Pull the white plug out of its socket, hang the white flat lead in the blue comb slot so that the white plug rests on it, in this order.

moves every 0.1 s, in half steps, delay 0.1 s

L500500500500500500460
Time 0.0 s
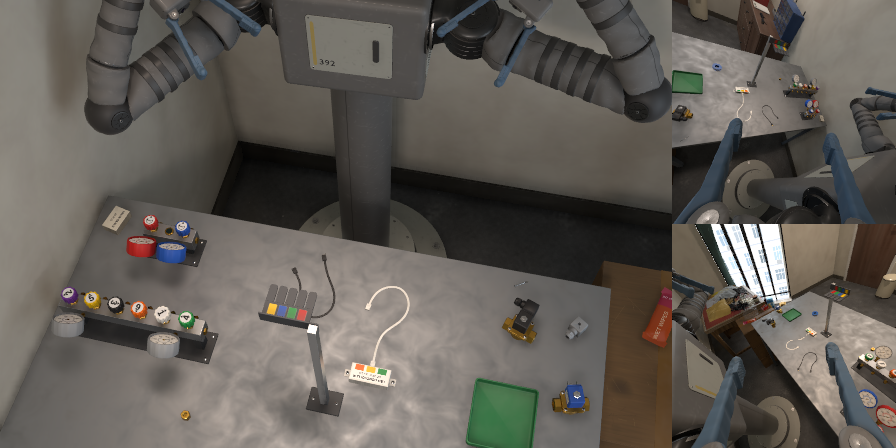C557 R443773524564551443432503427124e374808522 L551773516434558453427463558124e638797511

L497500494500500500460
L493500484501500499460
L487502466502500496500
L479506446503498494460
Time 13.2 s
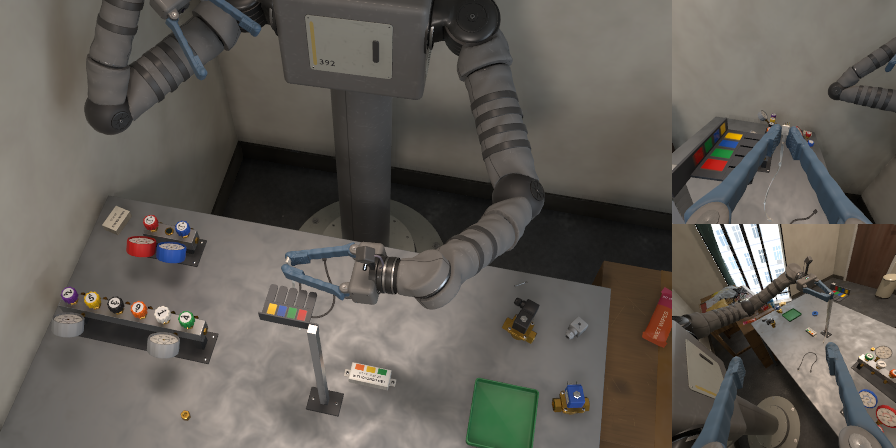C557 R443773524564551443432503427124e374808522 L467805429404518523523500597008e578826474

L496508473
L495508469
L494506467
L492504469
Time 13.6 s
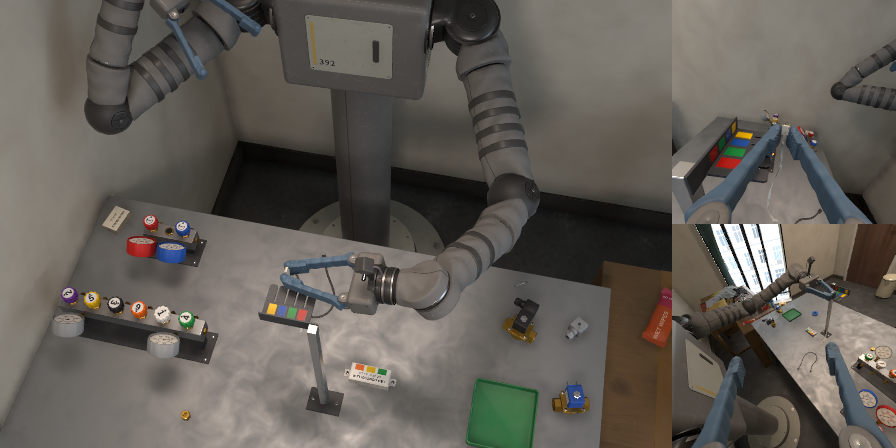C557 R443773524564552443432503427124e374808522 L467806424404517523523500597008e575824473

L494502470
L495502472
L496500476
L495500480
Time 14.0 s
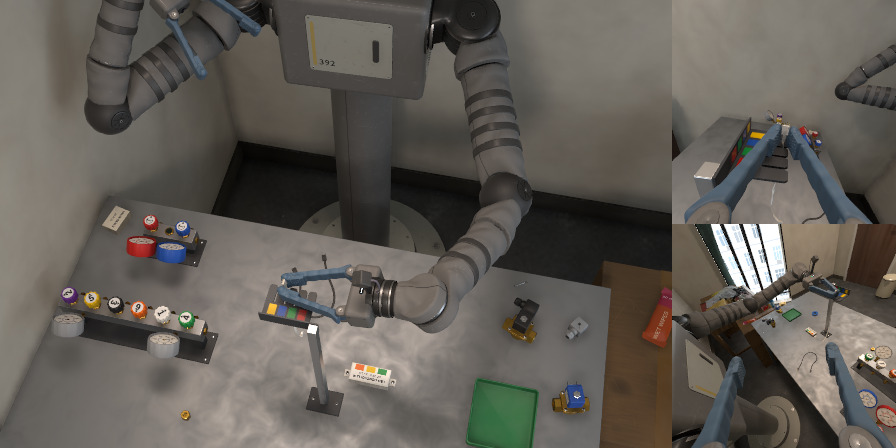C557 R443773524564552443432503427124e374808522 L466806419404517523523500597008e571821471

L498500486
L499500490
hold
hold
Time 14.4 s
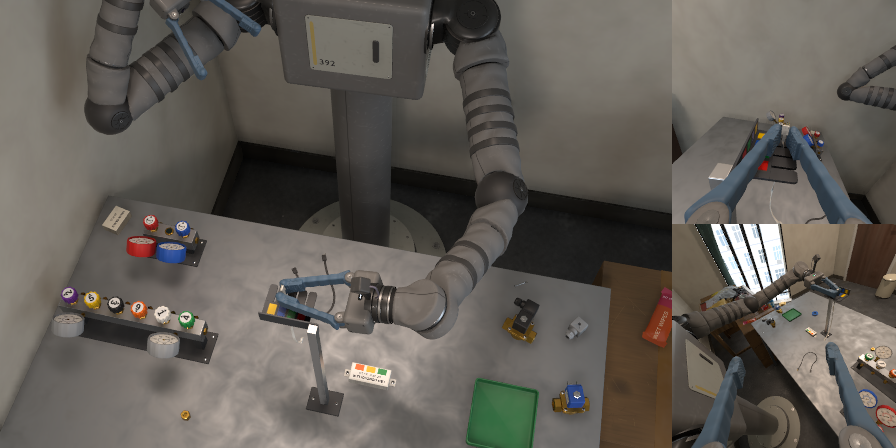C557 R443773524564552443432503427124e374808522 L465806416404517523523500597008e568819470

hold
hold
hold
hold
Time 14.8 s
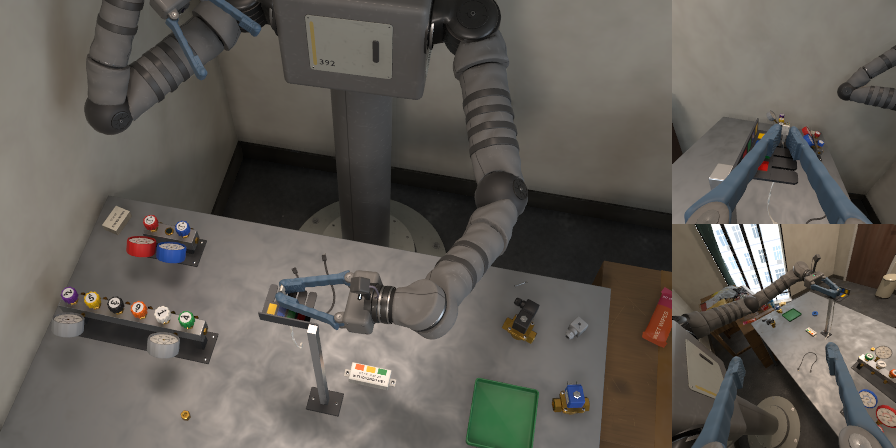C557 R443773524564551443432503427124e374808522 L465806416404518523523500597008e568818470

hold
hold
hold
hold
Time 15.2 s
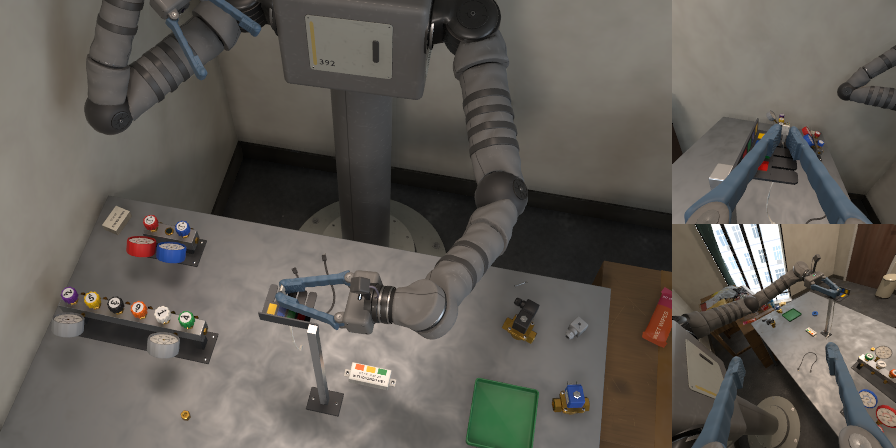C557 R443773524564551443432503427124e374808522 L465806416404518523523500597008e568818470

hold
hold
hold
hold
